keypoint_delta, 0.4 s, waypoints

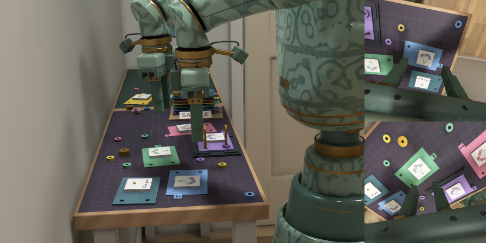R -57 294 1063, 5 100 -2, 36 0 93, 29. L 15 293 889, 0 100 1, -3 1 -100, 66. Base. Camera 406, -1 30 95, 100 5 0

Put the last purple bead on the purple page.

R540504475482497497528498460 L478500439496500499500501499 B500500500
